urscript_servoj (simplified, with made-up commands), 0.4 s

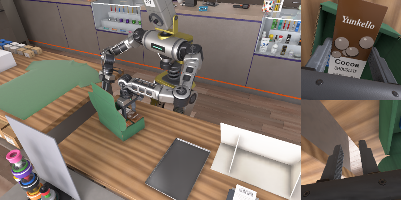R joints 42 48 -49 128 49 -100 59, 407 -196 139, 34 -1 -94, 0 100 -1, 27. L joints 69 29 -74 99 73 -98 -16, 435 93 132, 0 0 -100, 99 13 0, 59. Torso joints 440. Base. Camera 965 883 892, -53 -61 -58, -73 68 -4
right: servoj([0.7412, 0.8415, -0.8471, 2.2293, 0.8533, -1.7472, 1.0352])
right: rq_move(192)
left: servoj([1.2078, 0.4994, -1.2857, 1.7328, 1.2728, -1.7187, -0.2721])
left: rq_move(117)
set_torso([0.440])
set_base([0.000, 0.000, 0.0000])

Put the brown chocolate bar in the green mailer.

left: servoj([1.1670, 0.2468, -1.3746, 1.5221, 1.1661, -1.6299, -0.3527])
left: rq_move(131)
